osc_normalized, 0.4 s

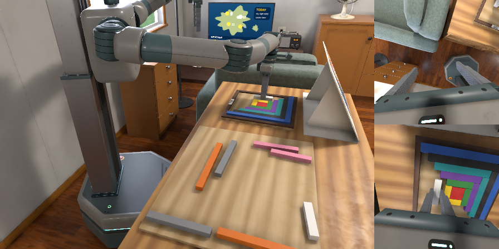R 707 -46 41, -1 0 -100, -44 -90 0, 21. L 433 361 293, 0 0 -100, 0 -100 0, 128. Base. Camera 276 -1203 595, 5 86 -51, 100 -7 -3

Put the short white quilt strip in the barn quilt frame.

[0.019, -0.013, -0.029, 0.000, 0.000, 0.000, 0.72, 0.000, 0.000, 0.000, 0.000, 0.000, 0.000, -1.00, 0.000, 0.000, 0.000]
